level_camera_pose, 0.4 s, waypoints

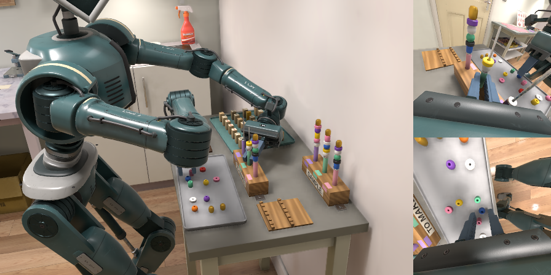R -92 636 1012, 0 100 0, -98 0 -17, 27. L 86 612 1022, -47 34 -81, -87 0 50, 11. Base. Camera 1478, -3 47 88, 100 6 0
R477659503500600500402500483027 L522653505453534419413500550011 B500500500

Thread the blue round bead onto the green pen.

R477665503500600500402500483027 L522653505453534419413500550000
